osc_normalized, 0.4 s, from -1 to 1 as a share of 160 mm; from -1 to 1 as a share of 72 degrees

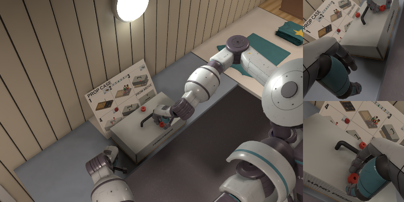R 622 139 935, 0 0 -100, 100 0 0, 29, tips 21 31 153, 31 80 154, 5 82 154. L 590 492 970, 1 0 -100, -71 70 -1, 34, tips 21 -31 154, 30 -85 155, 6 -86 155. Base. Camera -3 802 2230, 46 -44 -77, -68 -73 0

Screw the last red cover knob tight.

[-0.024, -0.007, -0.003, 0.003, -0.006, 0.556, 0.49, 0.001, 0.007, 0.001, -0.003, 0.012, 0.000, 0.000, 0.008, 0.000, 0.000, 0.000, 0.000, 0.000, 0.000, 0.000, 0.43, 0.000, 0.000, 0.000, 0.000, 0.000, 0.000, 0.000, 0.000, 0.000, 0.000, 0.000, 0.000]
